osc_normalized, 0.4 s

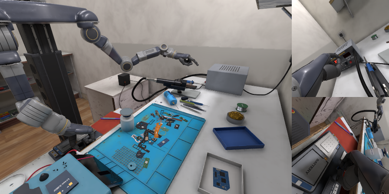R 433 -166 710, 27 -9 -96, 3 100 -9, 0, tips 17 37 107, 18 58 109, 6 43 74, -10 40 66, -21 39 59. L 567 632 871, 49 9 -87, -85 -16 -50, 0, tips 33 -78 94, 29 -110 121, 5 -41 64, -9 -37 58, -22 -37 54. Base. Camera 881 -358 1149, -52 73 -45, 82 57 -4

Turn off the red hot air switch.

[0.000, 0.000, 0.000, 0.000, 0.000, 0.000, 1.00, 0.001, 0.022, -0.016, 0.003, -0.022, -0.022, 0.001, -0.001, -0.021, 0.001, -0.001, -0.017, 0.005, 0.000, -0.018, 0.000, 0.000, 0.000, 0.000, 0.000, 0.000, 1.00, 0.000, 0.000, 0.000, 0.000, 0.000, 0.000, 0.000, 0.000, 0.000, 0.000, 0.000, 0.000, 0.000, 0.000, 0.000, 0.000, 0.000, 0.000]
